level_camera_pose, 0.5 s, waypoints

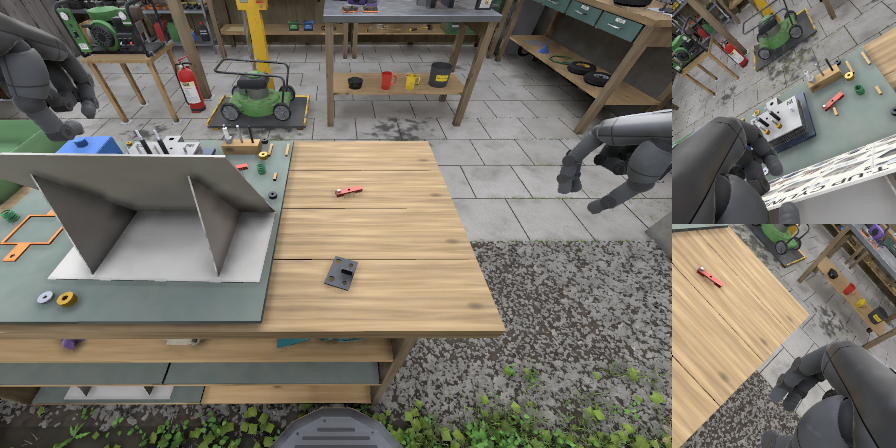R 332 247 275, 0 100 0, -26 0 97, 25, tips 15 27 125, 23 67 126, 7 66 125, -10 40 66, -21 39 60. L -308 175 314, 0 100 0, 21 0 -98, 14, tips 17 -27 107, 18 -67 107, 6 -43 75, -10 -40 66, -21 -39 60. Base. Head 0 45. Camera 492, 0 75 67, 100 0 0
R583562319500600500474500597025t500500500i500500500m500500500r500500500l500500500 L423544329500600500521500402014t500500500i500500500m500500500r500500500l500500500 B500500500 E500500

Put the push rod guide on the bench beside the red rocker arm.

R583562319500600500475500597025r500500499 L388546331500600500540500408015t500501500r500499499l501500500
